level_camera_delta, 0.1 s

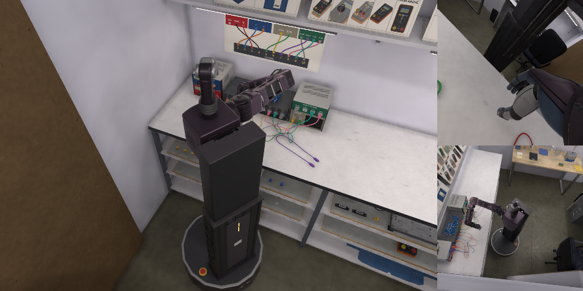R 91 1212 1194, 2 100 2, -31 3 -95, 41, tips 13 13 105, 17 66 105, 4 66 105, -10 66 102, -23 68 92. Base. Camera 2125, -2 76 65, 100 3 0

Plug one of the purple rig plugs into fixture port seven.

R504501490495509497499t500500500i500500500m500500500r500499500l500500500
